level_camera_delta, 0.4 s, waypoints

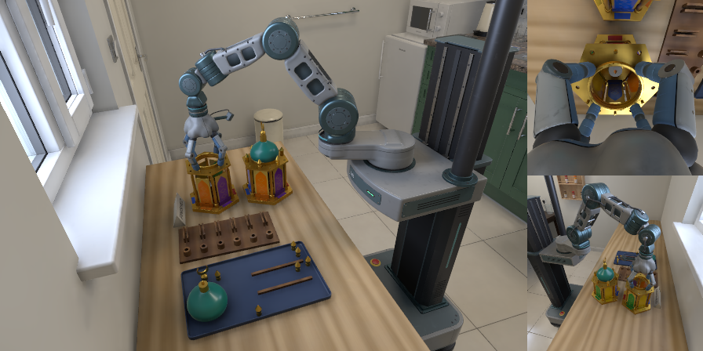R -230 556 1007, 0 100 0, -49 0 -87, 91, tips 0 -55 157, 56 0 157, 0 55 157, -54 0 157. Base. Camera 730, -4 54 84, 100 7 0

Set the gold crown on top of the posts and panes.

R501509500500499500485t500521496i467502492m500467492r532502492 B500500500
